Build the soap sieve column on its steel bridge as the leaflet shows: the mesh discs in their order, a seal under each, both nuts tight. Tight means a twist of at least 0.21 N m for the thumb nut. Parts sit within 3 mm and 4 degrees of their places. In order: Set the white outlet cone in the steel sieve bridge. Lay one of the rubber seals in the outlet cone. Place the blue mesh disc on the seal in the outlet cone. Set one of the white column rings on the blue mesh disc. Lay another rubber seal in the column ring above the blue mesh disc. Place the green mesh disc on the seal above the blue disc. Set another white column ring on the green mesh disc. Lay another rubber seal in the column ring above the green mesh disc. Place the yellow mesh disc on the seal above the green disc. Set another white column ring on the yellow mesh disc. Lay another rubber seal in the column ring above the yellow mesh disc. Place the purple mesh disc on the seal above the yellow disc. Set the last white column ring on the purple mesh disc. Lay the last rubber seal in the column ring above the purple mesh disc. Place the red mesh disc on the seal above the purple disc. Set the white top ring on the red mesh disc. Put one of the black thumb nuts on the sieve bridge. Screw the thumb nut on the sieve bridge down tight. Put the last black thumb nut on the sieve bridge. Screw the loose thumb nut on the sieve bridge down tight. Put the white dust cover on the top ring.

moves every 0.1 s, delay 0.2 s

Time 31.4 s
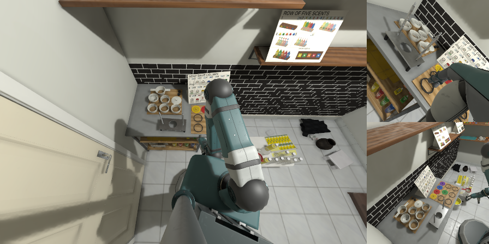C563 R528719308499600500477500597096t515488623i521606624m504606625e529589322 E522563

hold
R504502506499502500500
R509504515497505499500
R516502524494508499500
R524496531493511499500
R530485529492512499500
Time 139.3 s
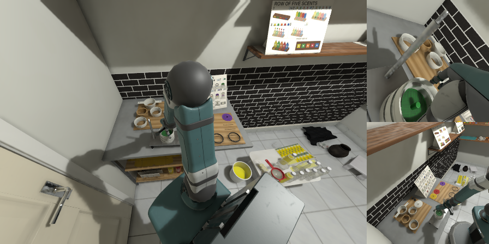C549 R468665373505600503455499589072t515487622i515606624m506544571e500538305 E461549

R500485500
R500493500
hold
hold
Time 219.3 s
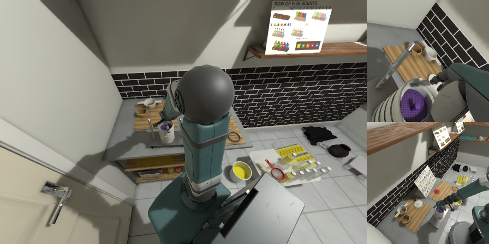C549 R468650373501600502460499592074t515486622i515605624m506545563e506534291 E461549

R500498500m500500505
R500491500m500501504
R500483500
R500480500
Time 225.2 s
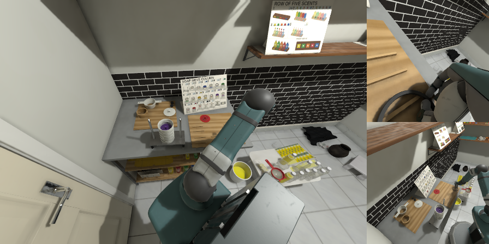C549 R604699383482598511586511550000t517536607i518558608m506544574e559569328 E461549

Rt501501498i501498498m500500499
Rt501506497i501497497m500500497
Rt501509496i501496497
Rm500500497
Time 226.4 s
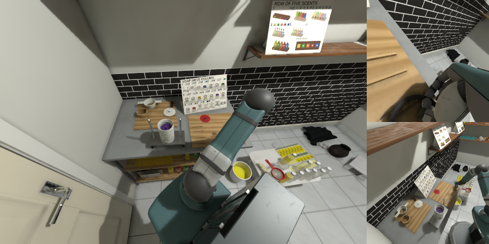C549 R604698383482598511586511550000t518538605i519552607m506544567e559568327 E461549

R467466500500494499500
R460466500500493499500m500501498
R455468500500492500500
R453470500500492500500
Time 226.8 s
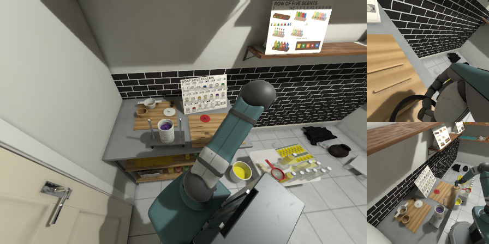C549 R596685383482598510584510554000t518538605i519552607m506544564e551557323 E461549

R452471501500491500500
R451470501500491500500
R451470501500490500500
R451471501500490500500
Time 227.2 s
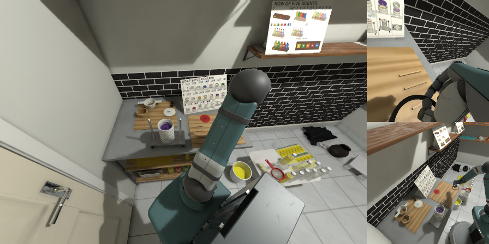C549 R577671382482598509577508564000t518538605i519552607m506545563e537546315 E461549

R451471501500490500500
R451470501500489501500
R450470501500488500500
R450470500500488500500
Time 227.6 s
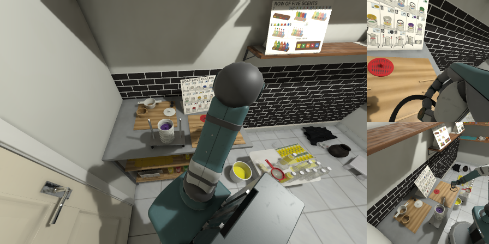C549 R557658382482598507566507574000t518538605i519552607m506545562e524538304 E461549

R450470500500488501500
R450470500499488501500
R449470500500487501500
R449471500500487500500
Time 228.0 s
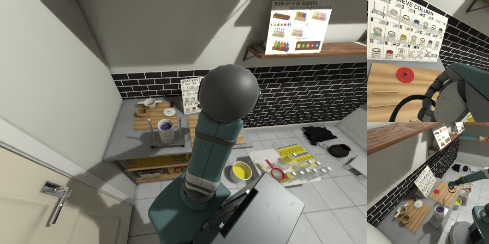C549 R537645381482598504553506585000t518538605i519552607m506545562e515533290 E461549

R447472500500486500500
R446475502500486501500t501506498
R444480502500485501500
R442486503501485501500
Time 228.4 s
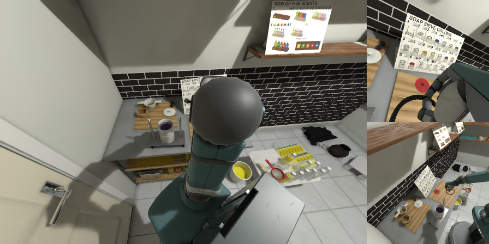C549 R517633380482598500535506593000t518538605i519552607m506545562e511532278 E461549

R440492504502484501500
R439498504502484501500
R441506504502485501500
R443515503502486501500
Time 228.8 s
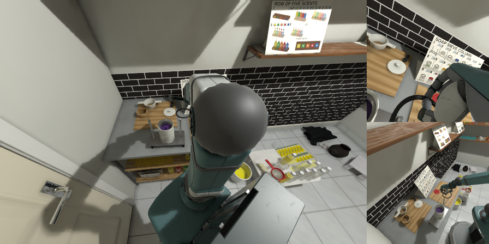C549 R494627381483598498513504599000t517538606i519552607m506545562e511532276 E461549

R451523503503489502500
R461530502503492502500
R473531501502494501500
R484526500502497501500
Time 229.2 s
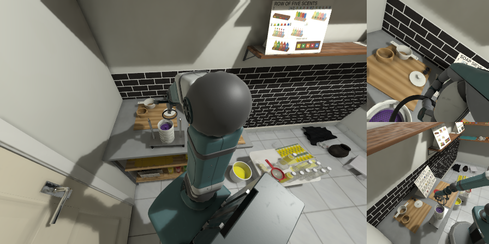C549 R473632383483598498494501600000t517538606i519552607m506545562e509533285 E461549

R492517499501499501500
R497508499
hold
hold
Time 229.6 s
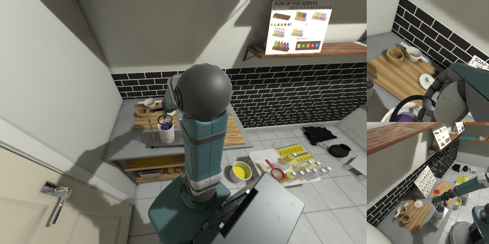C549 R466643383482598499488499599000t517538606i519552607m506545562e505534293 E461549

hold
R500500500503500501500
R500500500506500502500
R500501499507500503500
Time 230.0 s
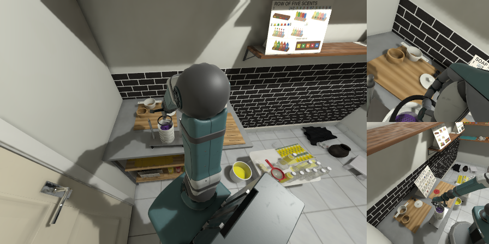C549 R465644383481598499488498599000t517538606i519552607m506545562e505534294 E461549

R500501499507500503500
R500501499507500503500
R501501499506500503500
R501501499506500503500
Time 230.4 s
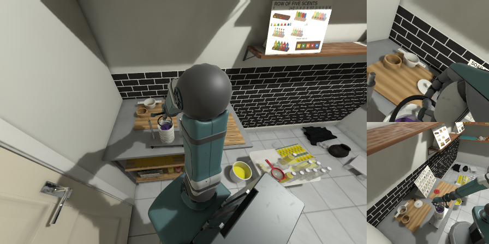C549 R465644383478597510488488599000t517538606i519552607m506545562e505534293 E461549

R500501499507500503500
R500501499506500503500
R500501499505500502500
R500501500503500501500
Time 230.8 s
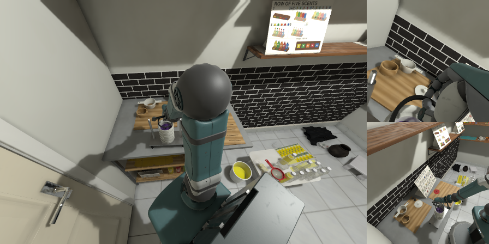C549 R465644383474595519490477597000t517538606i519552607m506545562e505534293 E461549

hold
hold
hold
R500505501
R500510502
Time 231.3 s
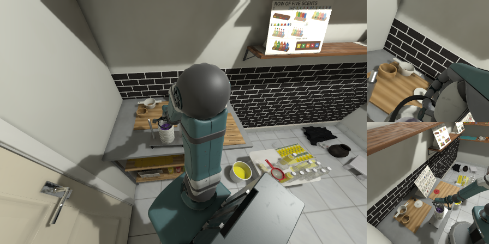C549 R465644383472593523490474596000t517538606i519552607m506545562e505534294 E461549

R499512502499500499500
R500512500
R501512498500500500500
R501510497
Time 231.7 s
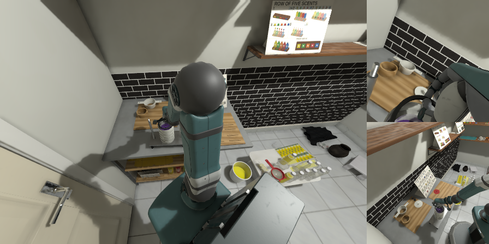C549 R465648384473594522490475596000t517538606i519552607m506545562e504535297 E461549

R500506498
hold
R500500500t502506498
hold
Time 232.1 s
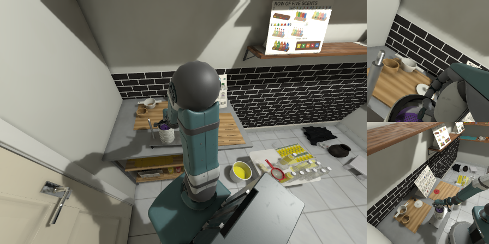C549 R465652383473594522490475596000t517538606i519552607m506545562e502536301 E461549

Rt502505498i501494496
Rt500502499i500498499
Rt500499500i500501500
Rt500497500i500503500
Rt500495501i500505500
Rt500493500i499510499m500499505
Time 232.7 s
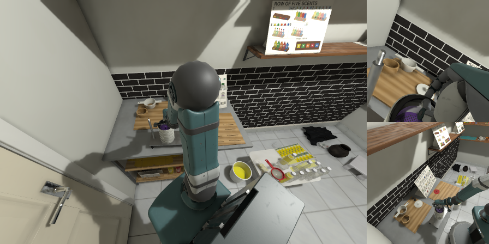C549 R465652383473594522490475596000t517536606i519553608m506545562e502536301 E461549

Rt500495500i499509500m500499506
Rt500499500i499505500m500501507
R500499500m500500506
R500492500m500500506
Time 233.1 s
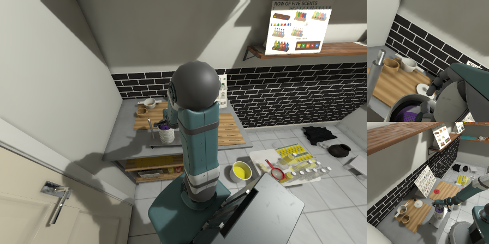C549 R465652383473594522490475596008t517530606i518563607m506544567e502536301 E461549

R500485500
R500483500
R500485500
R500491500
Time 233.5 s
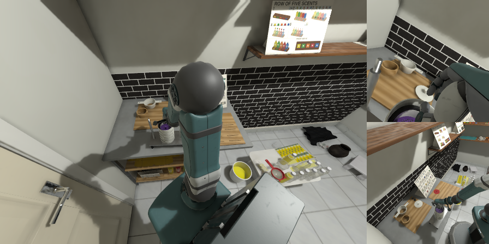C549 R465648383473594522490474596007t518531606i518563607m506544574e503535298 E461549

R500497500
hold
hold
R504492504500501499500t500496500i500503500
R510487509499502498500
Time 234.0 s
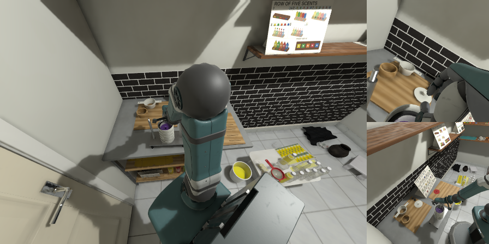C549 R465645383473594522490475596007t518531606i518563607m506544574e505534294 E461549

R521493517498504497500
R530504525498507496500
R536513530497508496500
R540517530497508495500
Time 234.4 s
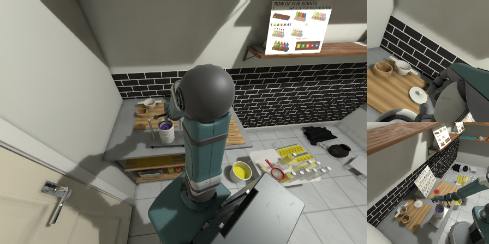C549 R470641387476595521492476597012t518528606i518566607m506544574e506534293 E461549

R543519528497507495500
R545521526497508496500
R545523525497507496500
R546523523497507496500
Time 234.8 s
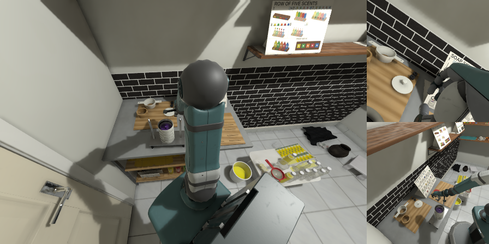C549 R486648399484597519502481598012t518528606i518566607m506544574e507537304 E461549

R547523522498507496500
R546524522498506496500
R546525522497506496500
R545525522497505497500
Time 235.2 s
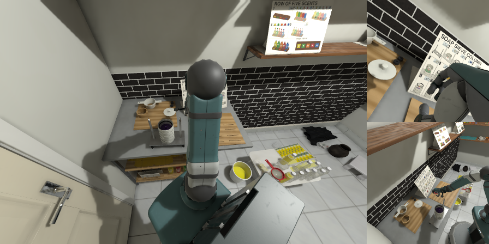C549 R504658409491598516511485598012t518528606i518566607m506544574e510542317 E461549

R545525523498505497500
R545525522498504497500
R544525522497504497500
R542526521497504497500
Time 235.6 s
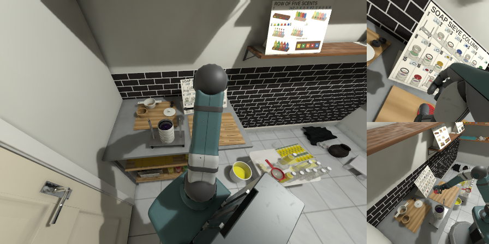C549 R523669419496599512518489598012t518528606i518566607m506544574e517550330 E461549

R537526519498503498500
R530526515498502498500
R519523509
R510518504
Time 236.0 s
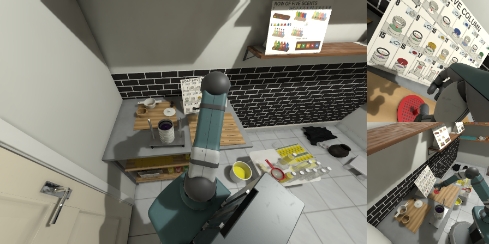C549 R540680428500600507523493597012t518528606i518566607m506544574e525561340 E461549

R504510501
R502504500
R501501500500500500500
hold
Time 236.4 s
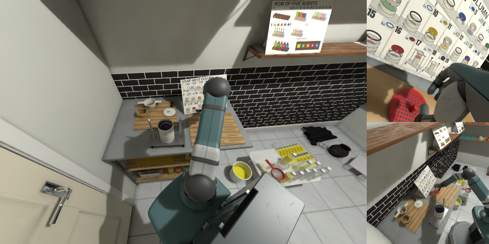C549 R545687431502600506524494597012t518528606i518566607m506544574e528568345 E461549

R500501500
R500509499
R500517499
R500520500
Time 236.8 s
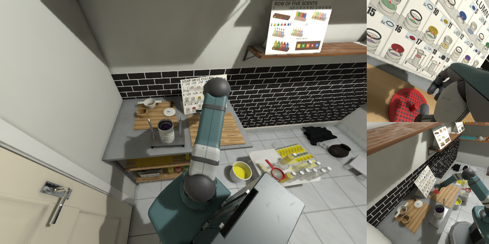C549 R545688431502600506524494597012t518528606i518566607m506544574e528568345 E461549

R500517500
R499510500
hold
hold
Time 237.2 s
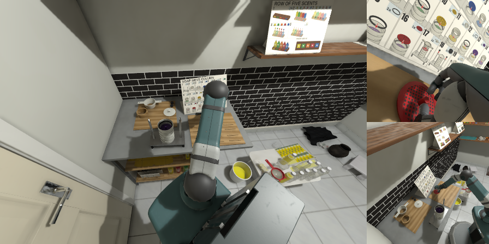C549 R545696430502600505524494597012t518528606i518566607m506544574e529573348 E461549

hold
Rt500505500i500495500
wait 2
Ri500495500
Rt500502500
